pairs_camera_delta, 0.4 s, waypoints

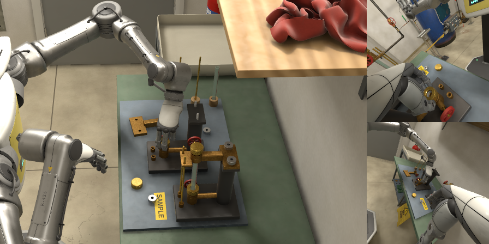R -279 145 1544, -5 73 68, 70 -46 55, 104, tips 9 -10 133, 25 112 135, 7 113 135, -11 113 131. L -64 63 1938, -5 73 68, 17 -67 73, 31, tips 15 -27 134, 26 -74 135, 7 -74 135, -11 -47 60. Base. Camera 1472, 5 -73 -68

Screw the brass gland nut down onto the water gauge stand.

R: position x=+0 y=+0 z=+0 thumb thumb_x=+0 thumb_y=+0 thumb_z=+0 index index_x=+0 index_y=+0 index_z=+0 | L: position x=+0 y=+0 z=-2 rotation rx=+0.0 ry=-0.2 rz=+0.1 grip=+2 thumb thumb_x=+0 thumb_y=+1 thumb_z=+0 index index_x=+0 index_y=-1 index_z=+0 middle middle_x=+0 middle_y=-1 middle_z=+0 ring ring_x=+0 ring_y=+0 ring_z=+0 | base forward=+0 left=+0 turn_left=+0.0
